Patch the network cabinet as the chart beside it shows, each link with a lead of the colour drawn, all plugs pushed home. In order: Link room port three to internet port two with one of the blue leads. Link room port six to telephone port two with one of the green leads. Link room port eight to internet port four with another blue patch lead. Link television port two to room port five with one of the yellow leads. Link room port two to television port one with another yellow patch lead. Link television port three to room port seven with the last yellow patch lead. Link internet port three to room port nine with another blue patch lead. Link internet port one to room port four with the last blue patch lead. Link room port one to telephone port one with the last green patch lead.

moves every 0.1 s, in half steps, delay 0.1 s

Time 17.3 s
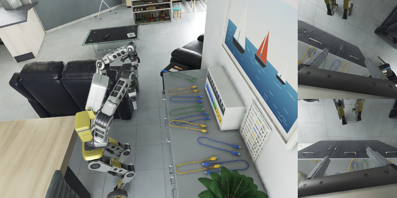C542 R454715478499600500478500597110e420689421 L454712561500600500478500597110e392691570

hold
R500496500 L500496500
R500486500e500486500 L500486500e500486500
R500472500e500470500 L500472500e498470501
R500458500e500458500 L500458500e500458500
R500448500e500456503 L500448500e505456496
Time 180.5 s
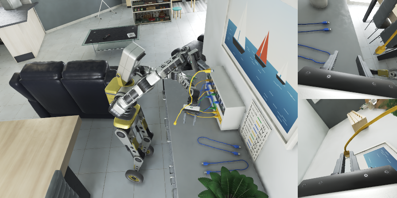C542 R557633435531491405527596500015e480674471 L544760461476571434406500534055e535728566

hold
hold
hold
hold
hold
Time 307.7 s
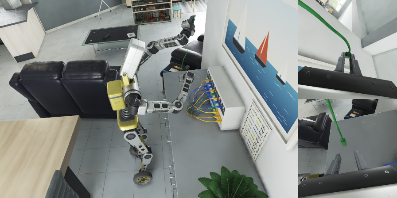C542 R550760592488569572599504512040e525743491 L569632603543466584448415492015e493680597

R491500533
R496498529
R498500525
R499500514
hold
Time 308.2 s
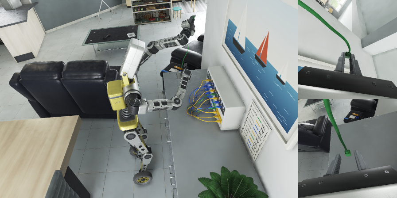C542 R548761600489569572599506510040e524742498 L569632603543466583448415492015e493680597

hold
R502500499500500500460
R500500500
hold
hold
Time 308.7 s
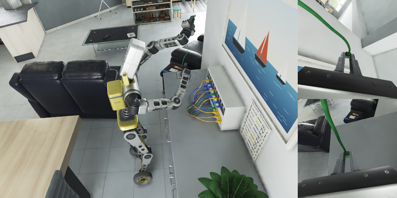C542 R548761600489569572599506510015e524742497 L569632603543466583448415492015e493680597

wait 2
R503498485492492491500
R507496468485484481500
R510492453477476472500
R511494444470470467500e511454488
R513492440468466464500e511448488 Le495494497
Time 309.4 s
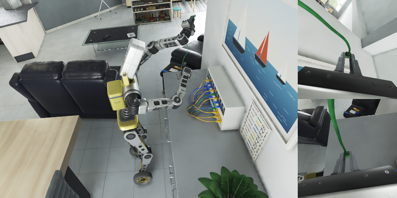C542 R549760593491578562597492523015e526735495 L569632603543466583448415492015e493680597

R514490439468466464500 L500504500498500501500
R514490439468468464500 L499526496488504502500
R516490440468468464500 L499556493477510503500
R516490440468468464500 L499584493465514505500
R516488440468466464500 L500602490458516509500
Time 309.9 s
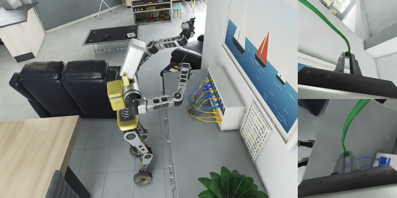C542 R553757576506593535579474556015e527724491 L569640602548476585449414504015e493681600

R518486441468466464500 L499610486455516509500
R518486441468468464500 L497610484454516507500e512532534
R517486442468468464500 L499610486454516507500e511536535
R517484442468468464500 L499610486455516509500e514544535
R518484443469468463500 L499610483455516509500e514552535
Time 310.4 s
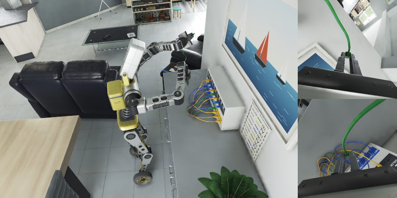C542 R558754561530594512548474584015e528716484 L568669598561514578459421546015e497691610

R520482442469468463500 L498608481454518507500
R519484445469468466500 L496608480454518507500
R521486447469468466500e496474457 L496608480455516509500e499548540
R530500449469468466500 L498608478455516509500e485530548
R540518451472472469500 L495606478454518507500e479526553
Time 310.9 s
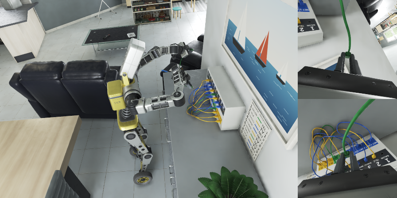C542 R563750546559581501513490599015e527710472 L568698593570546555474445579015e497704621

R547540466479480478500 L495606478452518508500e481548555
R550556485490490488500 L497606477454518510500e484568550
R549566496496496495500 L497606477455518509500e483574542
R547564497 L494600477457518507500
R543560493 L493584479461514506500
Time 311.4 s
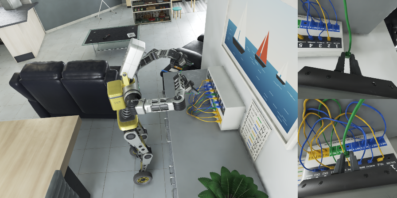C542 R576763539569572499499502600015e528718469 L566726587572567518492482598015e492721634

R538556487 L494564484470512504500
R535550476 L498536491484506503500
R533544470e499520483 L500512497
R529538463e497514477
R523536462e497510477
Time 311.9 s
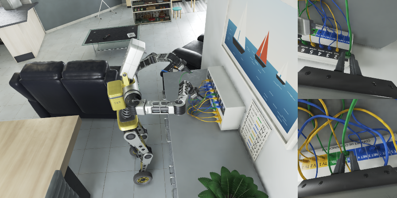C542 R586776534569572499499502600015e527724466 L565737584570571501498500600015e489728637

R520530468e496512480
R517522473
R510514484
hold
hold
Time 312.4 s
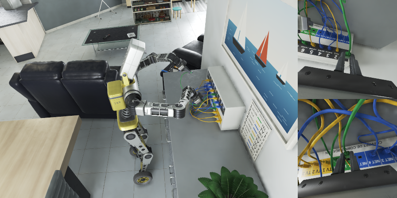C542 R590782527570572499499502600015e527726462 L565737584570571501498500600015e489728637

hold
R515498496
R529496491
R533498493
R527500498
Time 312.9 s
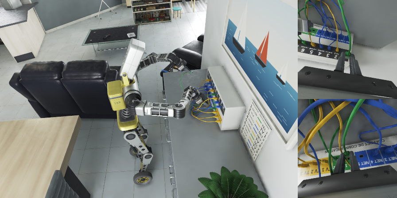C542 R594781526569572499499502600015e527726463 L565737584570571501498500600015e489728637

R522500498
R517500499
R514500499
R514502499
R514502499
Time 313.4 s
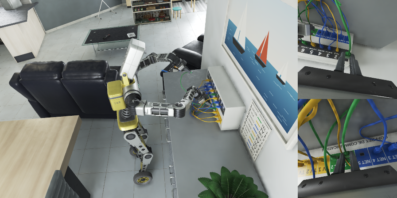C542 R599781526570572499499502600015e527727464 L565737584570571501498500600015e489728637

R516502500
R520502499
R527502498
R533502499
R533502499
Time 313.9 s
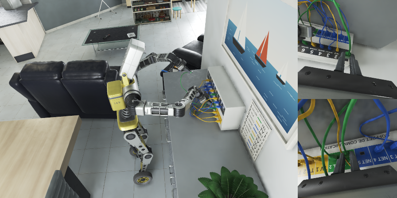C542 R601781527569572499500502600015e527728467 L565737584570571501498500600015e489728637

R534502498
R537502498
hold
R527502498
R517502499e501492504
